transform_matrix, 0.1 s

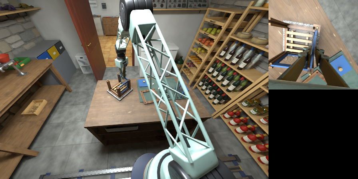R 920 264 1022, 0 -1 -100, 72 -70 0, 16. Base. Head -5 47. Camera 60 204 1707, 68 -6 -73, -8 -100 0
matrix: 0.699 0.715 0.000 0.920 0.715 -0.699 -0.006 0.264 -0.004 0.004 -1.000 1.022; gripper: 0.016
base: 0.000 0.000 0.000
head: -0.080 0.816

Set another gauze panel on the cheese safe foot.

matrix: 0.698 0.716 0.001 0.920 0.716 -0.698 -0.006 0.264 -0.004 0.005 -1.000 1.030
head: -0.082 0.816
